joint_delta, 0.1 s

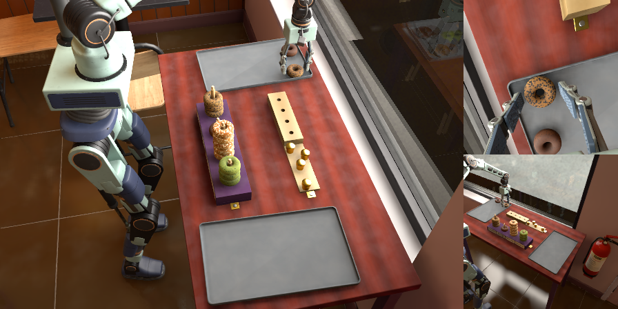R joints -35 69 -35 62 39 60 78, 637 196 35, -1 0 -100, -98 -18 1, 70. Torso joints 436. Base. Camera 383 -1104 1113, 1 64 -76, 100 -3 -1

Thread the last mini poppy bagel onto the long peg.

R501506504502502490497500 B500500500
